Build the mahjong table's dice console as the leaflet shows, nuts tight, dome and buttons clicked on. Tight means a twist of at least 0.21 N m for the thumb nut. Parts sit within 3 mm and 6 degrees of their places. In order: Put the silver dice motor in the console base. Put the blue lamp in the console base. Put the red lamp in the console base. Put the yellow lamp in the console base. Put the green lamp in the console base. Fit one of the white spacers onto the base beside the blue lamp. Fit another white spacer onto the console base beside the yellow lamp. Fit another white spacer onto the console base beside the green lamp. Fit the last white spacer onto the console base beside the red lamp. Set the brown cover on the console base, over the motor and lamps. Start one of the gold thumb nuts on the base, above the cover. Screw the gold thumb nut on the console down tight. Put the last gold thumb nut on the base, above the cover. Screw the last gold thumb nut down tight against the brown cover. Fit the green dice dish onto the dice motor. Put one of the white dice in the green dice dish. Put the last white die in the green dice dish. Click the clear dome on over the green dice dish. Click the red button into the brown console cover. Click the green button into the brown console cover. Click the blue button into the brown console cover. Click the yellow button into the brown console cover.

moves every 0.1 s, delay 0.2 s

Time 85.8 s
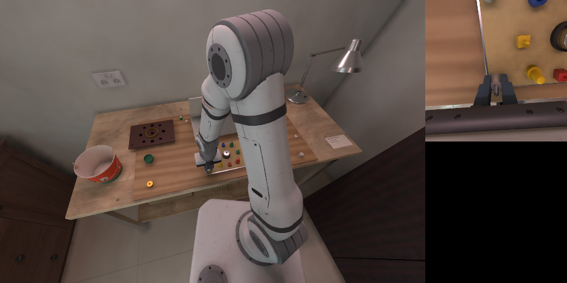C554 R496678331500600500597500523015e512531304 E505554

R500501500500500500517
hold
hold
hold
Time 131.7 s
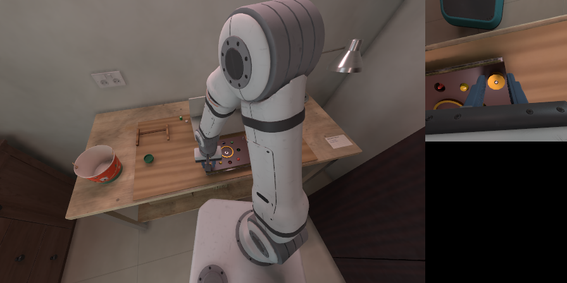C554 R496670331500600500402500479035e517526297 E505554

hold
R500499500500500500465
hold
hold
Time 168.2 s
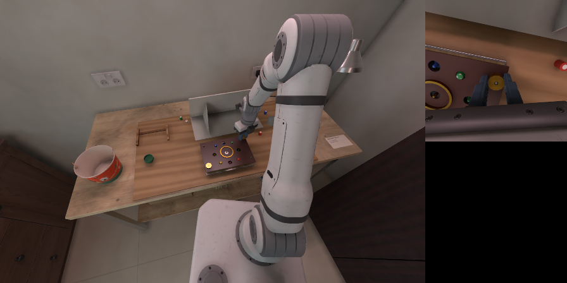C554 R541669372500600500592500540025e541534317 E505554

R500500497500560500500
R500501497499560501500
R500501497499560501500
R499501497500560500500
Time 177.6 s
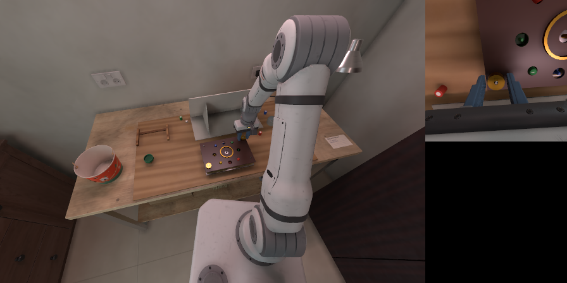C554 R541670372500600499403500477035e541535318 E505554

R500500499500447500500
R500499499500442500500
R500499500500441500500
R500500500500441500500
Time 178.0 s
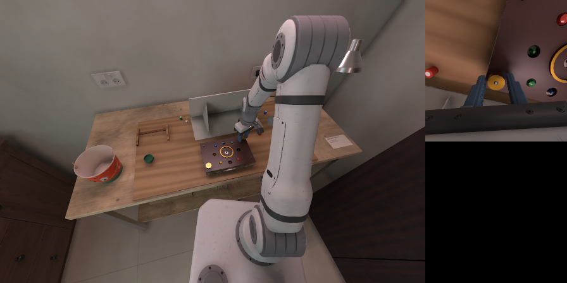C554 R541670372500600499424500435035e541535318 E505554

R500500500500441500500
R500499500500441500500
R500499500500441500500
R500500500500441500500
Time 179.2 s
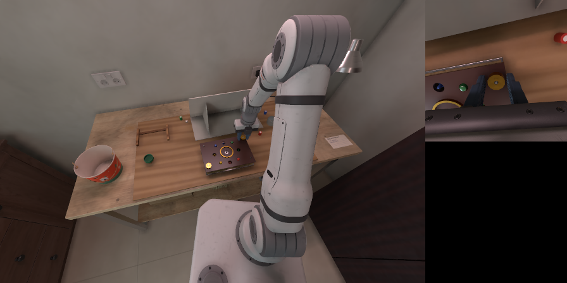C554 R541670372500600499597500523035e541535318 E505554

R500500500500441499500
R500500500500441499500
R500500500500441500500
R500500500500441500500
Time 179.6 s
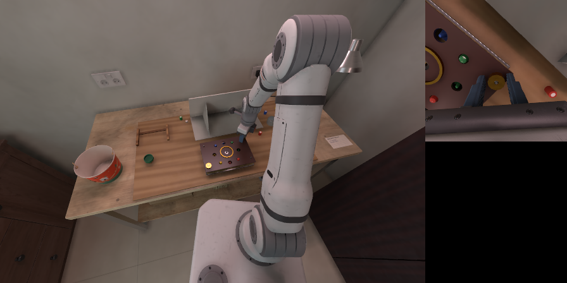C554 R541670372500600500543500590035e540535318 E505554

R500500500500441500500
R500499500500441500500
R500499500500441500500
R500500500500441500500
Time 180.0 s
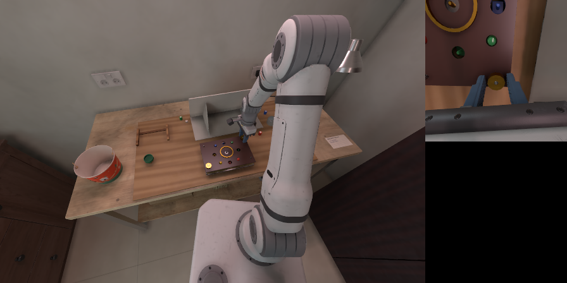C554 R541670372500600500457500590035e540535318 E505554

R500500500500454500500
R500500500500478500500
hold
hold
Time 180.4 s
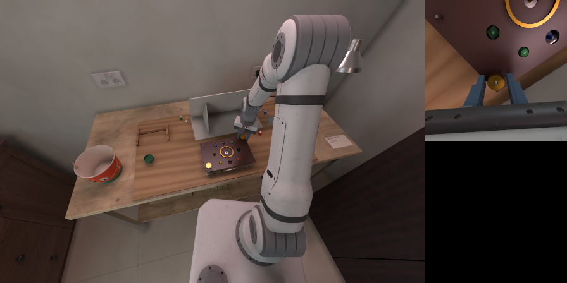C554 R541670372500600500405500530035e541535318 E505554

R500500500500500500465
hold
hold
hold
hold
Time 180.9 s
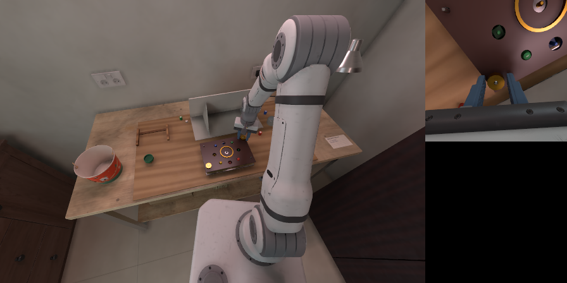C554 R541670372500600500403500525032e541535318 E505554

hold
R500499500500504500500
R500499500500525500500
R500499500500547500500
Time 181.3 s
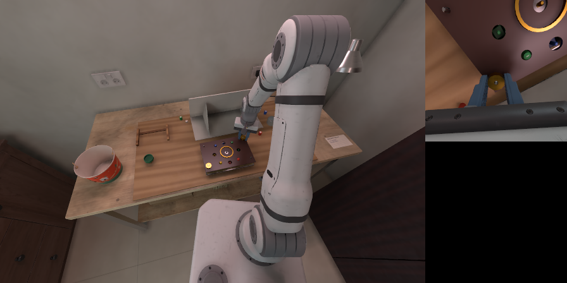C554 R541670372500600500403500525026e541535318 E505554

R500499500500557500500
R500499500500559500500
R500500500500559500500
R500500500500559500500
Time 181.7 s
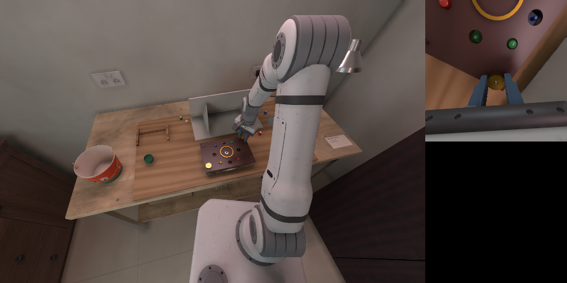C554 R541670372500600500433500575026e541535318 E505554

R500500500500559500500
R500500499500559500500
R500500499500559500500
R500500499500559500500
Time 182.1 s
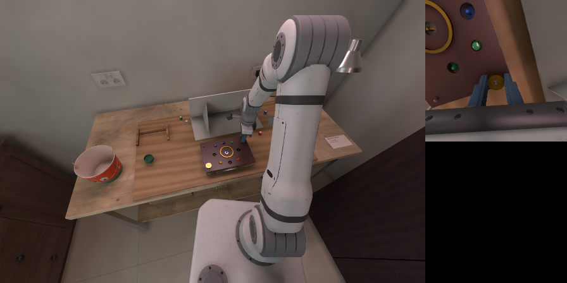C554 R541670372500600500516500599026e541535318 E505554

R500500499500559500500
R500500499500559500500
R500500499500559500500
R500500499500559500500
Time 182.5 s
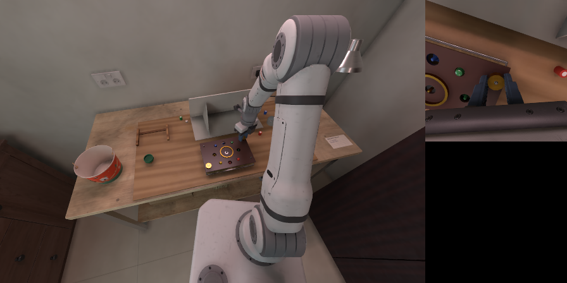C554 R541670372500600500587500550026e541535318 E505554

R500500499500559500500
R500500499500559500500
R500500499500559500500
R500500499500560500500
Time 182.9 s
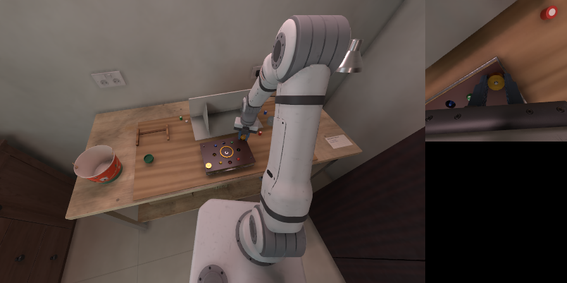C554 R541670372500600500593500464026e541535318 E505554

R500500499500560500500
R500500499500559500500
R500500499500559500500
R500500499500559500500
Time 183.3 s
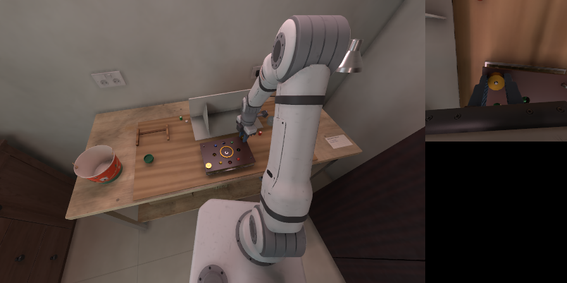C554 R541670372501600500530500405026e540535318 E505554

R500500500500559500500
R500500500501559500500
R500500500501559500500
R500500500500555500500
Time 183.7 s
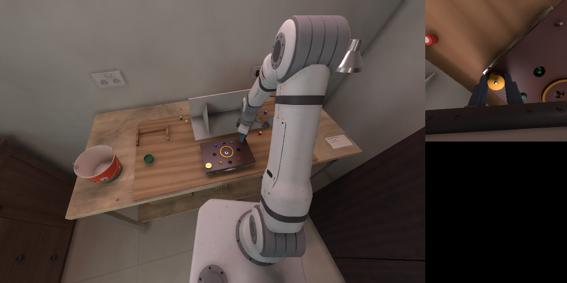C554 R541670372500600499445500417026e541535318 E505554

R500500500500534500500
R500500500500512500500
hold
hold
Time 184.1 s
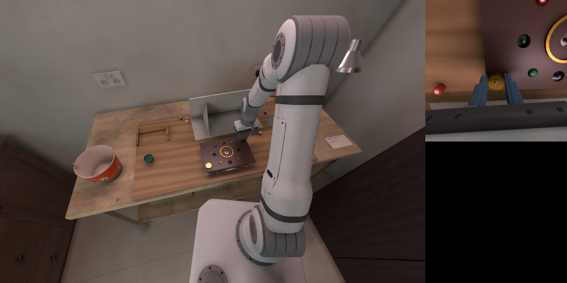C554 R541670372500600500403500475026e541535318 E505554

R500500500500500500510
R500500500500500500509
hold
hold
R500499500500496500500
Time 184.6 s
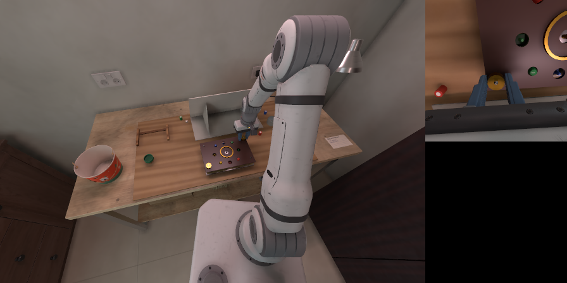C554 R541670372500600500403500477033e541535318 E505554

R500499500500475500500
R500500500500453500500
R500500500500443500500
R500500499500442500500
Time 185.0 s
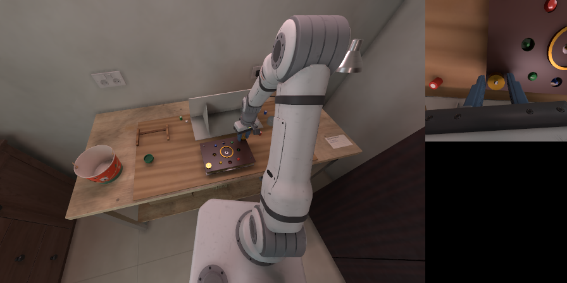C554 R541670372500600500412500453035e540535318 E505554

R500499499500441500500
R500499500500441500500
R500499500500441500500
R500500500500441500500
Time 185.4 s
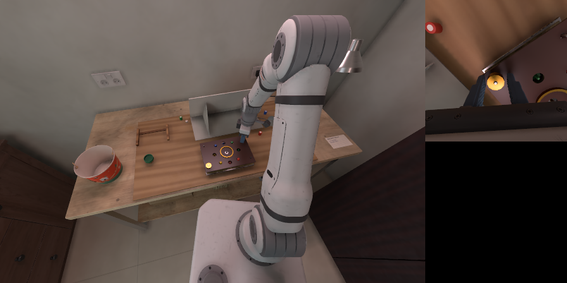C554 R541670372500600500470500405035e540535318 E505554

R500500500500441500500
R500500500500441500500
R500500500500441500500
R500500500500441500500
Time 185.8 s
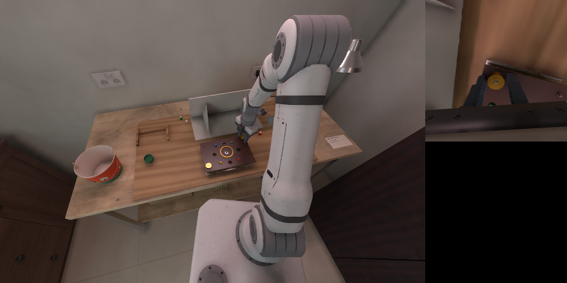C554 R541670372500600500555500417035e541535318 E505554

R500500500500441499500
R500499500500441499500
R500499499499441500500
R500500500499441500500
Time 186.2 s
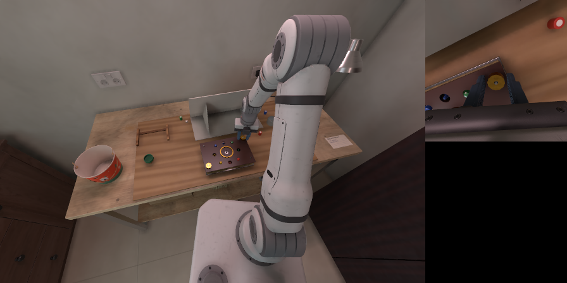C554 R541670372500600500600500501035e541535318 E505554

R500500500500441500500
R500500500500441500500
R500500500500441500500
R500500500500441500500
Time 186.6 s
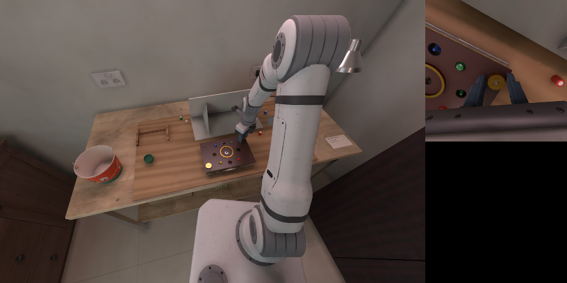C554 R541670372500600500562500579035e541535318 E505554

R500499500500441500500
R500499500500441500500
R500500500500441500500
R500500500500441500500
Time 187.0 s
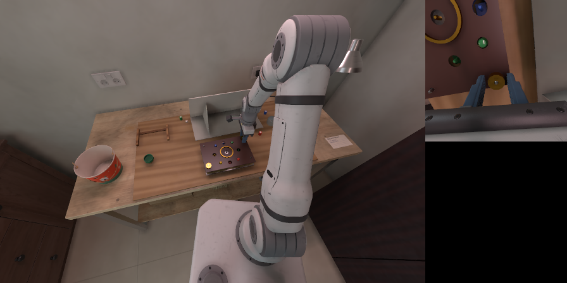C554 R541670372500600499478501597035e541535318 E505554

R500500499500441500500
R500500499500445500500
R500500500500465500500
hold
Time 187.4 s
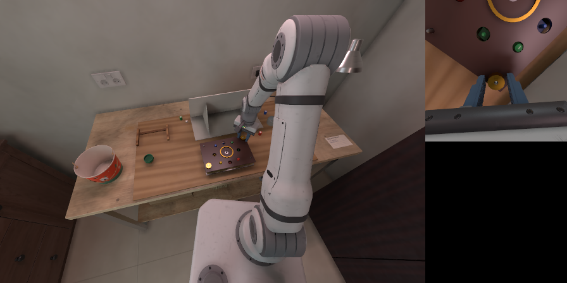C554 R541670372500600499411501545035e540535318 E505554

hold
hold
R500499500500500500465
hold
hold
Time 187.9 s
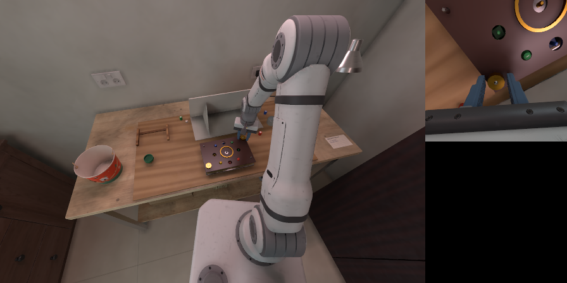C554 R541670372501600500403501526035e540535318 E505554

R500500500
hold
hold
R500500500500513500500
R500500500500537500500
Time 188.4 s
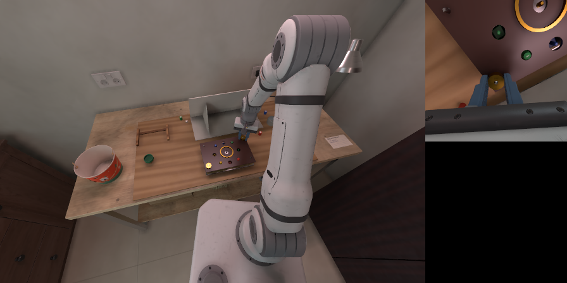C554 R541670372501600500403501525025e540535318 E505554

R500500500501554500500
R500500500501558500500
R500500500500559500500
R500500500500559500500
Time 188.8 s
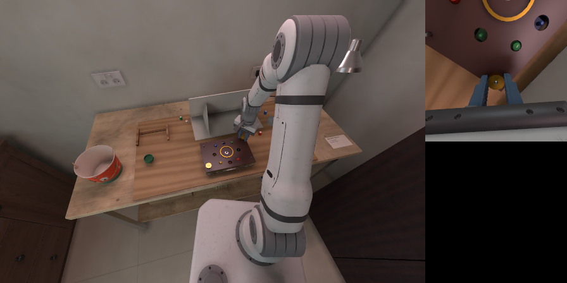C554 R541670372500600500426501567025e540535318 E505554

R500500500500559500500
R500500500501559500500
R501500500501559500500
R500500499500559500500
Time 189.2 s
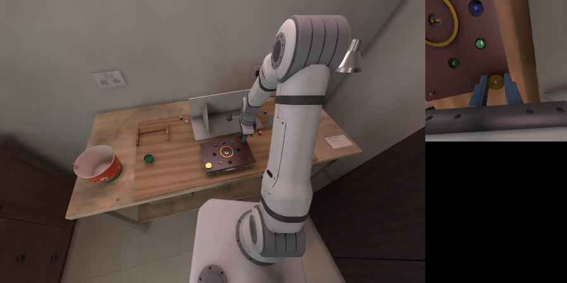C554 R541670372500600499505501600025e540535318 E505554

R500500499500559500500
R500500499500559500500
R500500499500559500500
R500500499500560500500
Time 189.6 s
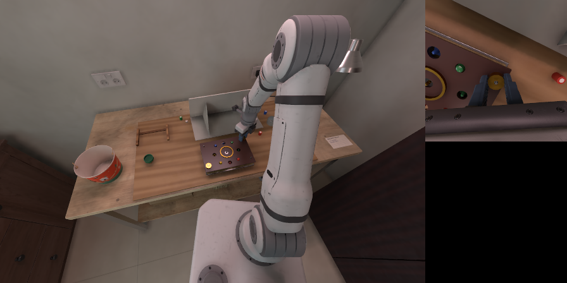C554 R541670372500600500581500559025e540535318 E505554

R500500499500560500500
R500500499500559500500
R500500499500559500500
R500501499500559500500
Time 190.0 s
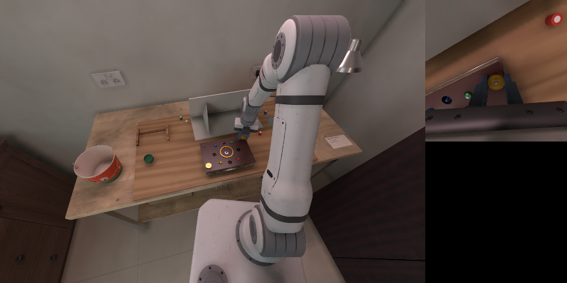C554 R541670372500600500597500474025e541535318 E505554

R500501499500559500500
R500501499500559500500
R500501499500559500500
R500501499500559500500
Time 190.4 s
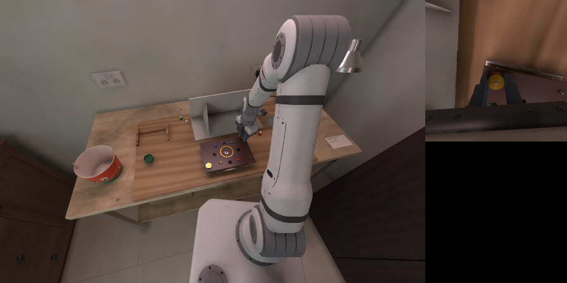C554 R541670372500600500541500409025e541535318 E505554

R500501500500559500500
R500501500500559500500
R500501500500559500500
R500501500500559500500
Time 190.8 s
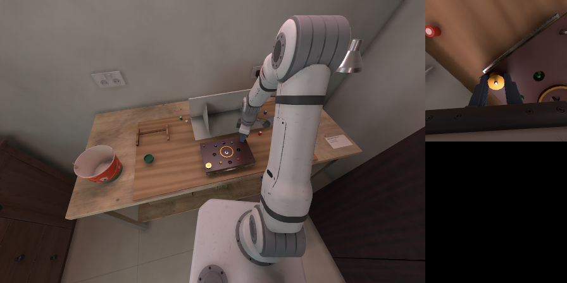C554 R541670372500600500455500411025e541535318 E505554

R500501500500546500500
R500501500500523500500
hold
hold
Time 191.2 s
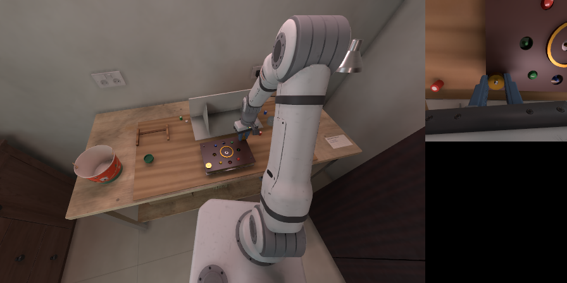C554 R541670372500600500404500472025e541535318 E505554

R500501500500499500510
hold
hold
R500500500
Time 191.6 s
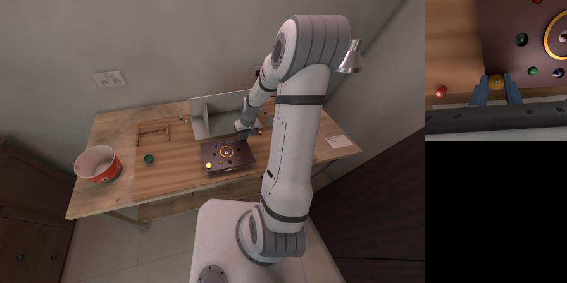C554 R541670372500600500403500477025e541535318 E505554

R500499500500496500500
R500499500500478500500
R500500500500459500500
R500500500500450500500
